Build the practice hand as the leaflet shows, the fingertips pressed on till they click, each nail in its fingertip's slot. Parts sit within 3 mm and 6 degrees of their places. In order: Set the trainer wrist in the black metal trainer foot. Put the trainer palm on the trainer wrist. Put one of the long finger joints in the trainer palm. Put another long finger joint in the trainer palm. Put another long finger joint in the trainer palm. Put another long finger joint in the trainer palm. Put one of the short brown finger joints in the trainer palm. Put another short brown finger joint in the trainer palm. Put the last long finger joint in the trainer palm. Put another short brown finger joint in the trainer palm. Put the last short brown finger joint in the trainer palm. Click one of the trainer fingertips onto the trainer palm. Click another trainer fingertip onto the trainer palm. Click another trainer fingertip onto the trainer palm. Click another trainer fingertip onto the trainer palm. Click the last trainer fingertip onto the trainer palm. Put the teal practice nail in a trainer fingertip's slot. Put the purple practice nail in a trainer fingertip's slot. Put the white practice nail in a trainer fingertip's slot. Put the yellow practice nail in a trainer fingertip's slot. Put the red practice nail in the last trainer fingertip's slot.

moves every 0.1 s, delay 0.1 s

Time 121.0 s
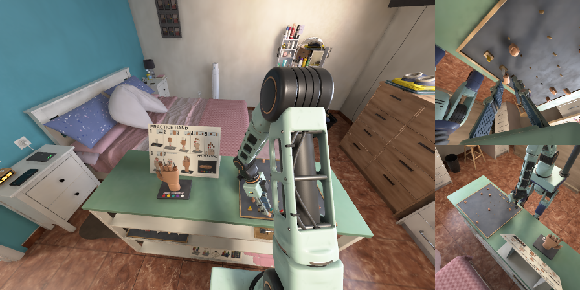C540 R554668337542588478548499588026e531527317

R500513501
R500510500
R500506500500499500500
hold
hold
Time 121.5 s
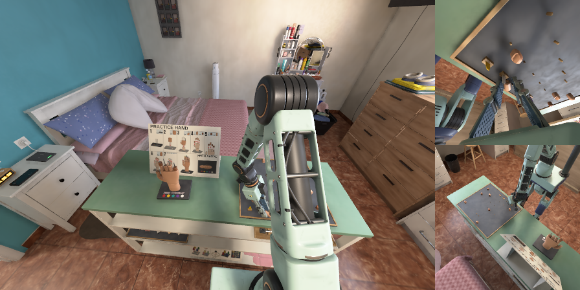C540 R554672337543588478547499588026e530530320

R500500500500500500474
hold
hold
hold
hold
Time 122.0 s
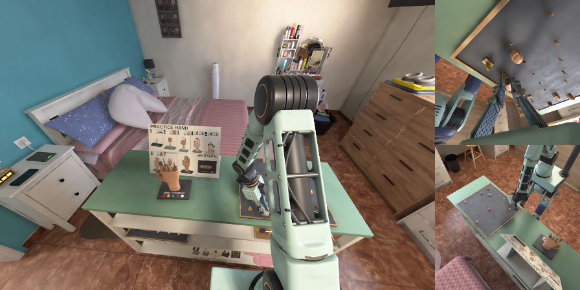C540 R554672337543588478547499588016e530530320

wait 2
R500499500
R500497500
R500495499
R500492499
R500489500
R500485500
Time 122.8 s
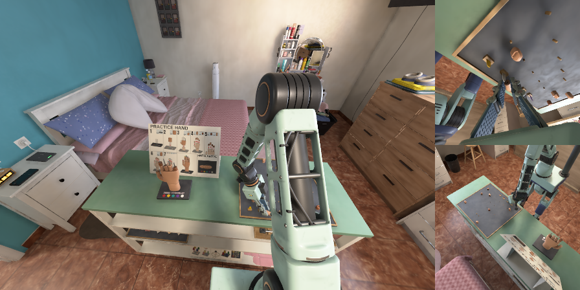C540 R554669337543588478547499588016e531528317

R500484500
R500483500
R500486500
R500490500
R500495500
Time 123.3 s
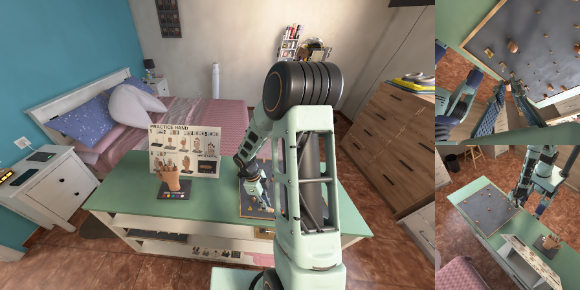C540 R554661337543588478547499588016e532523312

hold
hold
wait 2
R499493501
R496485502500500502500
R487477504501499507500
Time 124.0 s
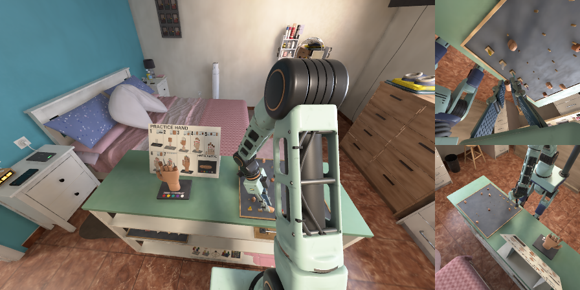C540 R554658337543588478547499588016e533520309

R477473506500498512500
R465470509500497517500
R455469513501496522500
R451469514502495525500
R449469515503494526500
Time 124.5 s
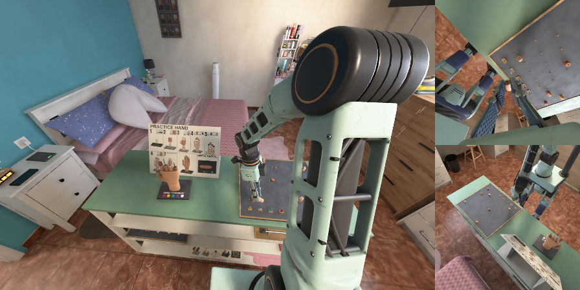C540 R536642342517597482540510591016e539511294

R448468516504494526500
R447467517504494527500
R447467516505494527500
R447467516506495527500
R448467516506495527500
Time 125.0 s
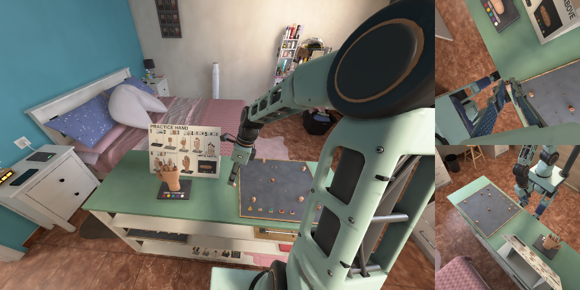C540 R508625350472595489522518596016e543509286

R448467516507495526500
R447470516508496526500
R445473516508496525500
R444479517507496522500
R443484518507497520500
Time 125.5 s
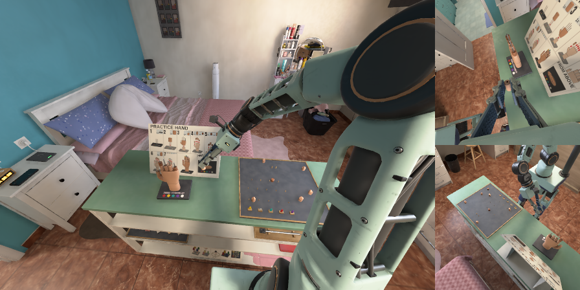C540 R478608358433574495505511599016e547511291

R442491517507499519500
R443497517506499516500
R450502515505500512500
R459504512504500509500
R471503507503500507500
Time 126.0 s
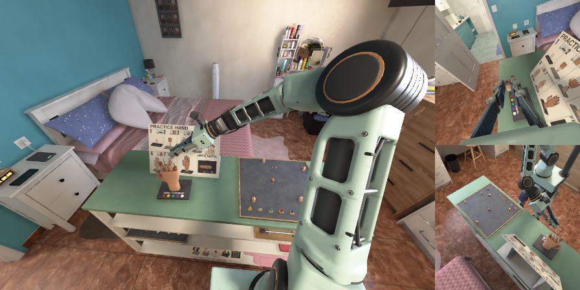C540 R449605366415553499499501600016e550522308

R482503505502501504500
R491502503501501502500
hold
hold
hold
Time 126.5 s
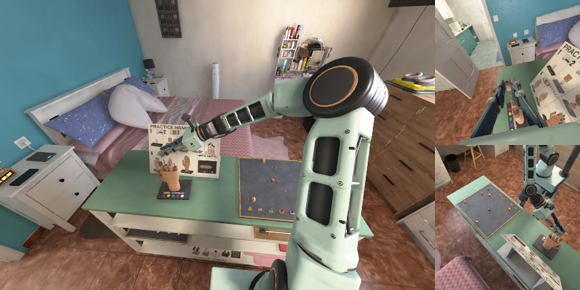C540 R442606368412548501500499600016e551525312

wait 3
R500503499
R500505499
R500506499
R500505499
R500503500
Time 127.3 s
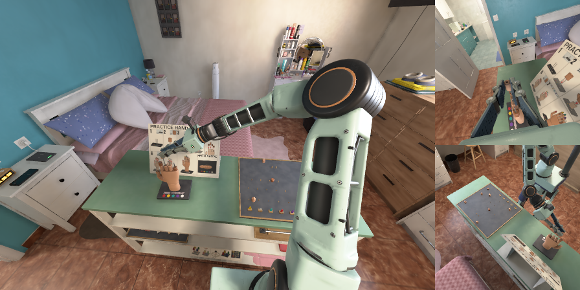C540 R442608368412548501500499600016e551526313

R500501500
hold
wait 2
R500502500
R500505500
R500507500
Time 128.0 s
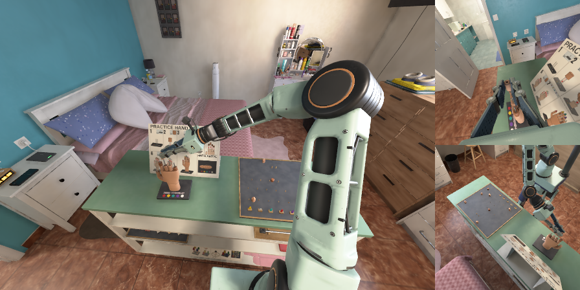C540 R442609368412548501500499600016e551526314

R500509500
R500512500
R500516500
R500517500
R500516500
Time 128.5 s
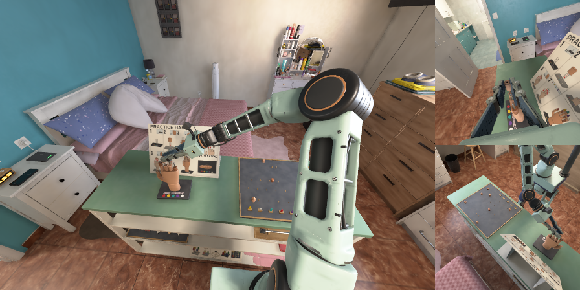C540 R442617368412548500500499600016e553531318

R500511500
R500507500
R500503500500500499500
hold
hold
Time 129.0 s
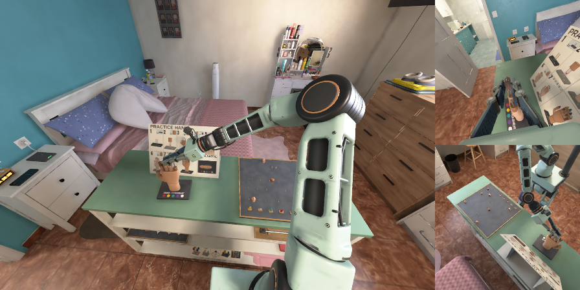C540 R442620368412548501500499600016e553533320

hold
R500501500500500500514
hold
hold
hold
hold
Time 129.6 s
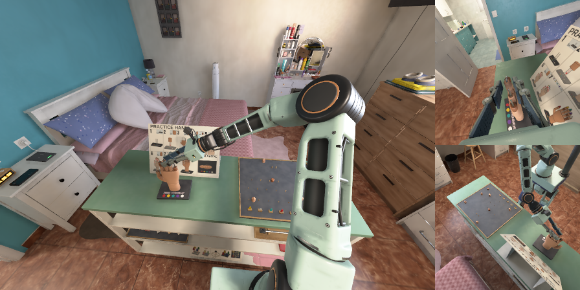C540 R442620368412548501500499600030e554533320

hold
R500496500
R500489500
R500480500
R501472500
R506471501500500498500
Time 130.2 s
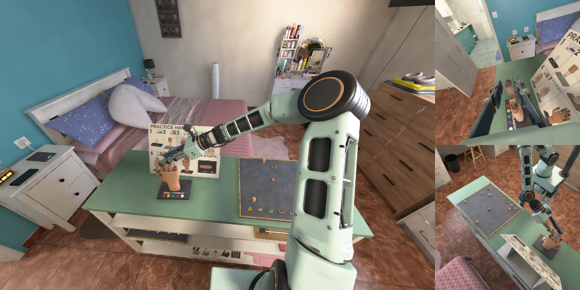C540 R442614368413548501500499600030e552528315

R515475502500500496500
R528483503500500492500
R541492505500500488500
R551499506500500486500
R556506506499499485500
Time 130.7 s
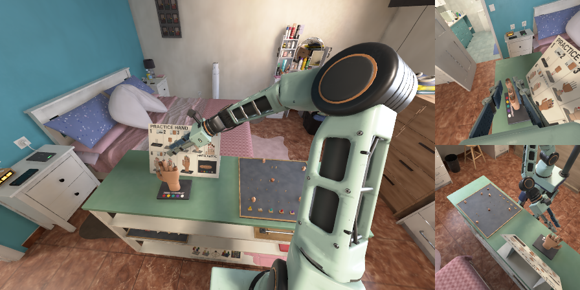C540 R457604370421561502501498600030e549517301

R559513506499499485500
R558519506500500485500
R557523506500500486500
R556526505499499487500
R555528506499500488500
